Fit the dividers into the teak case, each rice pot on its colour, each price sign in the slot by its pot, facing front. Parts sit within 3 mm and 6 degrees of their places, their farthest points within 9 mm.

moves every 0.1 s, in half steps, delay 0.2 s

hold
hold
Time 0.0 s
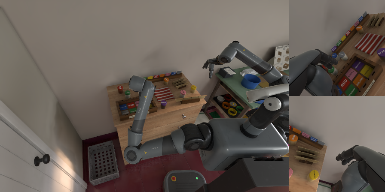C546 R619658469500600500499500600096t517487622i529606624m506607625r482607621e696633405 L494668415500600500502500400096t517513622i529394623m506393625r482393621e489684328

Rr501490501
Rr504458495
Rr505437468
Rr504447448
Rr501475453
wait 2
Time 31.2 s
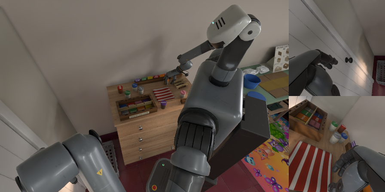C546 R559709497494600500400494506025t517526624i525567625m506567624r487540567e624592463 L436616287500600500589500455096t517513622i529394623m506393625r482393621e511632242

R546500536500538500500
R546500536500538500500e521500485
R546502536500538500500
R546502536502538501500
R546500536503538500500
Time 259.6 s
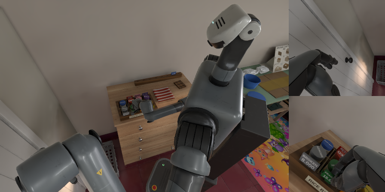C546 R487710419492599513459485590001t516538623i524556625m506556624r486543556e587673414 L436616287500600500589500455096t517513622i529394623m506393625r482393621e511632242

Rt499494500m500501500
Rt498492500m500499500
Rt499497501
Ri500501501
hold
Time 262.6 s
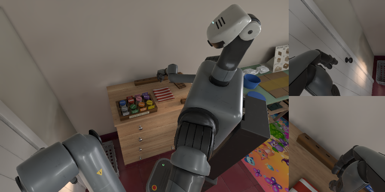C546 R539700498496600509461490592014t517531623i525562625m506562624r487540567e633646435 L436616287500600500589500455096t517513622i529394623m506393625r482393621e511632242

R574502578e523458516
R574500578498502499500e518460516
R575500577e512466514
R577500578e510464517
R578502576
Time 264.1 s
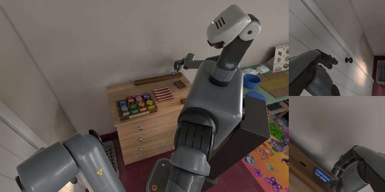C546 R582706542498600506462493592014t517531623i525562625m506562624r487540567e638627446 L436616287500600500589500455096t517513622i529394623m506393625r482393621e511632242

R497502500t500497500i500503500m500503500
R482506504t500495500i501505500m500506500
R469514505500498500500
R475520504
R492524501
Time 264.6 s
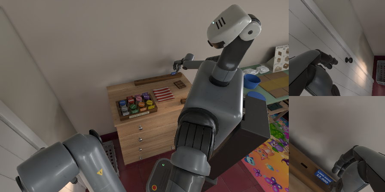C546 R579707542498600506462493592021t517528623i525565625m506566624r487540567e637628447 L436616287500600500589500455096t517513622i529394623m506393625r482393621e511632242

R500520500
R503516500
R501508498
hold
hold
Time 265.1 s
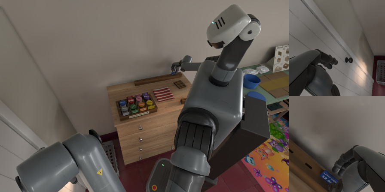C546 R577712543498600506462493592025t517527623i525567625m506568624r487540567e634632447 L436616287500600500589500455096t517513622i529394623m506393625r482393621e511632242

hold
R500502500t500505500i499494500m500495500
hold
Rt500505500i499494500
Rt500504500i499494500m500495500
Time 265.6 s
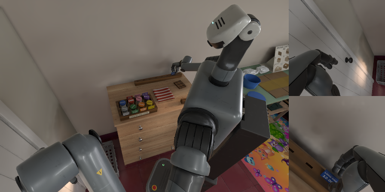C546 R577713542498600506461493592020t517528624i525565625m506566624r487540567e634633447 L436616287500600500589500455096t517513622i529394623m506393625r482393621e511632242

Rt500504500i499494500m500495500
Rt500504500i499493499m500495500
Rt500504500i499493499m500495500
Rt500504500m500495500
Rt500499500i500500499m500495500
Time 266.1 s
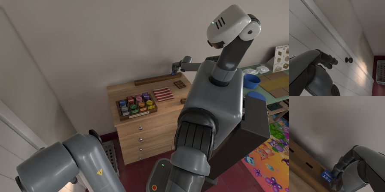C546 R577713542498600506461493592006t517535624i524555625m506558624r487540567e634633447 L436616287500600500589500455096t517513622i529394623m506393625r482393621e511632242

Rt500499500i500501500m500495500
Rt500506498i500496499m500499499r500500499
R500492500t501513496i499493498m500497497r500500497
R500482500t502518494i499490497m500496496
R500470500t502515495m500495497r500500497
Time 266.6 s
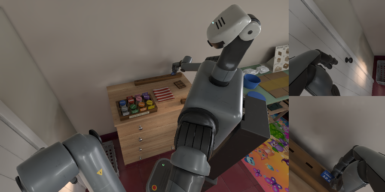C546 R577713542498600506462493592001t517536623i524554625m506553624r487540566e634633447 L436616287500600500589500455096t517513622i529394623m506393625r482393621e511632242

R495460496r500500497e513468507
R480458483r500500497e513474502
R462460470r500500497
R440472454r500500497
R422482441
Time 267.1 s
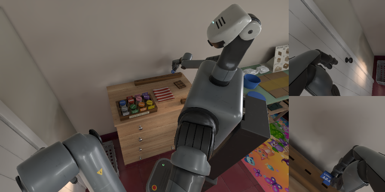C546 R574704540498600506462493592000t517538623i524553625m506553623r487540561e637628447 L436616287500600500589500455096t517513622i529394623m506393625r482393621e511632242

R413490432i499491496r500501498
R411494431
R411494431e478528504
R412496434r500501499
R412496434498498499500
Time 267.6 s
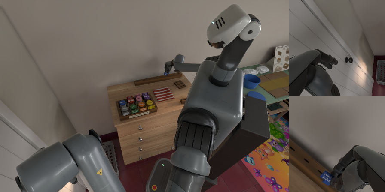C546 R553700523498600506462493592000t516537623i524553625m506553623r487541558e635634444 L436616287500600500589500455096t517513622i529394623m506393625r482393621e511632242

R413496432
R413494432r500501499
R413496432
R413496432499498502500e446534510
R411494431e441532510
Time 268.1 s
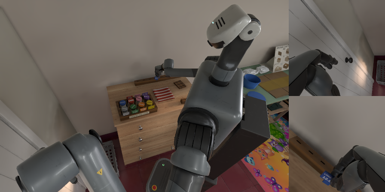C546 R530699505498600506461494592000t516537623i524553625m506553623r487542557e626643446 L436616287500600500589500455096t517513622i529394623m506393625r482393621e511632242

R413494432e434534506
R413496432e428536505
R413496432e423534501
R411496431e419532496
R413496432e417528492
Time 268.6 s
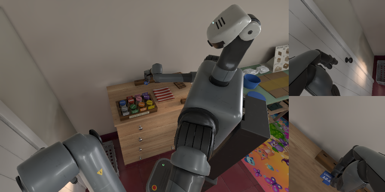C546 R506698487498600506461494592000t516537623i524553625m506553623r486542557e609653448 L436616287500600500589500455096t517513622i529394623m506393625r482393621e511632242

R413496432e414524490
R413494432
R413494432
R413496432
R413498432
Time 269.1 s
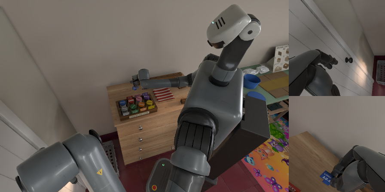C546 R483696469498600506461494592000t516537623i524553625m506553623r486542557e587660445 L436616287500600500589500455096t517513622i529394623m506393625r482393621e511632242

R419504434500498500500e417498475
R428514443e427494475
R446528459e448498477
R467536474t503514495m500496498
R487532488
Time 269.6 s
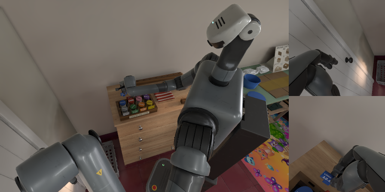C546 R461698452498600506460494591000t516537623i524553625m506553623r486542557e564661438 L436616287500600500589500455096t517513622i529394623m506393625r482393621e511632242

R496522495
R502512501
hold
hold
hold
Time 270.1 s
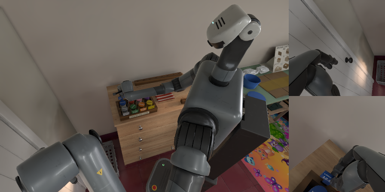C546 R458704450498600506460494591000t517538623i524553625m506554624r486542557e559661435 L436616287500600500589500455096t517513622i529394623m506393625r482393621e511632242

R500506503498510503500
R502512504495518506500
R502512501496514505500
R500508500
R500506500i499490496m500496499
R500506500
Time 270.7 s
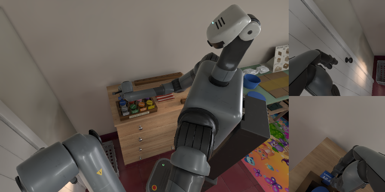C546 R459706450495600504468495595000t517538623i524553625m506554624r486542557e559662433 L436616287500600500589500455096t517513622i529394623m506393625r482393621e511632242

R500506500
R500504500
R500504500
hold
hold
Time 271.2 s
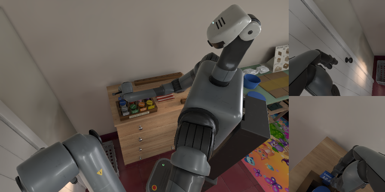C546 R459707450495600504468494595000t517538623i524553625m506554624r486542557e559662433 L436616287500600500589500455096t517513622i529394623m506393625r482393621e511632242

R500496500504502498500
R500492500508506496500
R498492499505504496500
R501500498
hold
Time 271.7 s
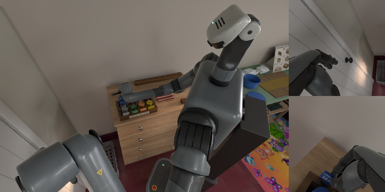C546 R458707450497600508471492595000t517538623i524553625m506554624r486542557e558662433 L436616287500600500589500455096t517513622i529394623m506393625r482393621e511632242

R502504501
R500506500
R500506500
R500506500
R500506500
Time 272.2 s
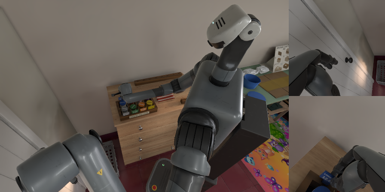C546 R459707450497600508470492595000t517538623i524553625m506554624r486542557e558662432 L436616287500600500589500455096t517513622i529394623m506393625r482393621e511632242

hold
hold
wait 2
R499502502498502499500
R500504503495504496500
R500504503494502498500
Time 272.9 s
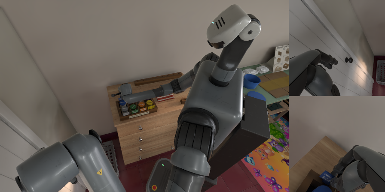C546 R459708450497600507470492595000t517538623i524553625m506554624r486542557e558662432 L436616287500600500589500455096t517513622i529394623m506393625r482393621e511632242

R498504503496500499500
hold
R500500500498500499500
hold
hold
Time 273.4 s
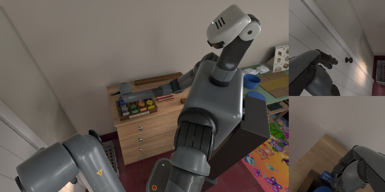C546 R458710451499600504472496596000t517538623i524553625m506554624r486542557e557662432 L436616287500600500589500455096t517513622i529394623m506393625r482393621e511632242

Rt500496500i500503501m500503500
Rt500495500
Rt500496499m500503500
Rt500496499i500503500m500503500
Rt500499500i500503500m500503499
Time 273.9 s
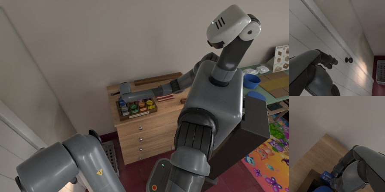C546 R458710451499600503472497596002t517536623i524554625m506555624r486542557e556662432 L436616287500600500589500455096t517513622i529394623m506393625r482393621e511632242

Rt500500501i500503500m500504500
Ri500503500m500504500
Ri500503500
Ri500503500
Ri500503500
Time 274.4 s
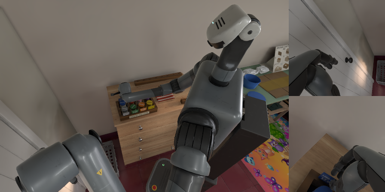C546 R458710451499600503472497596011t517533623i525558625m506561624r486542557e556662432 L436616287500600500589500455096t517513622i529394623m506393625r482393621e511632242

Ri500503500
Ri500503500
Rt500499500i500500499r500498507
R500492500
R500482500
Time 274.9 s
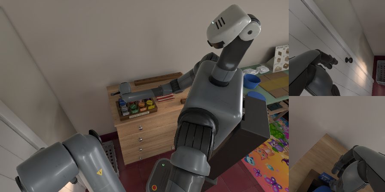C546 R458710451499600503472497596013t517533623i525563625m506562624r486542557e556662432 L436616287500600500589500455096t517513622i529394623m506393625r482393621e511632242

R502468501r500500505
R502458501
R500454500e496492512
R500458500r500500501
R500474500
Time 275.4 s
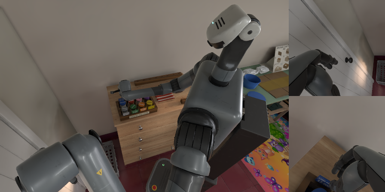C546 R459703451499600503472497596014t516532623i525562624m506562624r487540566e556662433 L436616287500600500589500455096t517513622i529394623m506393625r482393621e511632242

hold
hold
R500500500
R500498500t500496500i500503500m500503500
R502490501t500491500i501509500m500509500
R505480504t500486500i501514500m500514500
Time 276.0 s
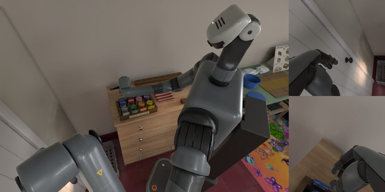C546 R458698451499600503472497596014t516532623i525562624m506562624r487540567e556660434 L436616287500600500589500455096t517513622i529394623m506393625r482393621e511632242

R517468510t500483500i502517500m500517500
R533460519t500481500i502518500m500518500
R557464534t500481500i502518500m500518500
R575472547t500481500i501515500m500518500
R587486553498500499500t501483499i502517499m500518500e581504528
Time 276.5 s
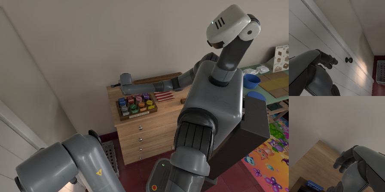C546 R462691453499600503472497596051t516514624i527581625m506581624r487540567e558661436 L436616287500600500589500455096t517513622i529394623m506393625r482393621e511632242

R590494553t501486498i501514499m500514500e586502528
R592498554498500499500e589500520
R589500554t500495499e588496514
R587500553498502499500e589490510
R590502553m500501500e589486507
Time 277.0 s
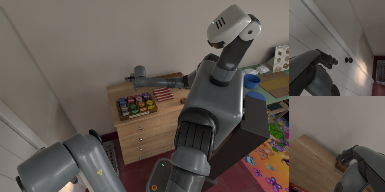C546 R484687466499600502472498596096t517489622i529606624m506606625r487540567e580662443 L436616287500600500589500455096t517513622i529394623m506393625r482393621e511632242

R590500553498500499500
R590500553
R584500551
R574502544
R560500536
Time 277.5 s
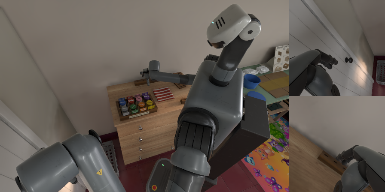C546 R506687479500600501472499596096t517487622i529606623m506607625r487540567e604658444 L436616287500600500589500455096t517513622i529394623m506393625r482393621e511632242

R547500527498500499500
R533500519
R521502512e517490500
R510502507e510492503
hold
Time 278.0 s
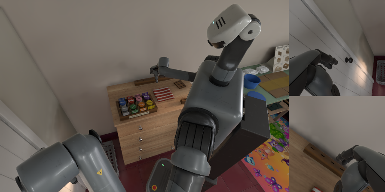C546 R523687489500600500472500596096t517487622i529606624m506607625r487540567e617654441 L436616287500600500589500455096t517513622i529394623m506393625r482393621e511632242

hold
hold
hold
hold
hold
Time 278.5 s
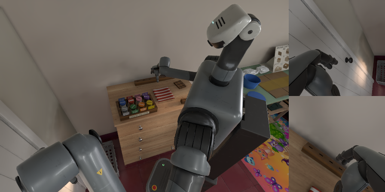C546 R525687490500600500472500596096t517487622i529606624m506607625r487540567e619653441 L436616287500600500589500455096t517513622i529394623m506393625r482393621e511632242

hold
hold
hold
hold
hold
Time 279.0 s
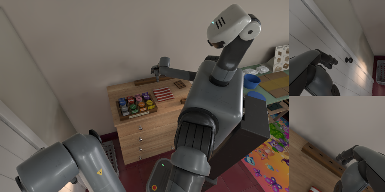C546 R525687490500600500472500596096t517487622i529606624m506607625r487540567e618653442 L436616287500600500589500455096t517513622i529394623m506393625r482393621e511632242

done
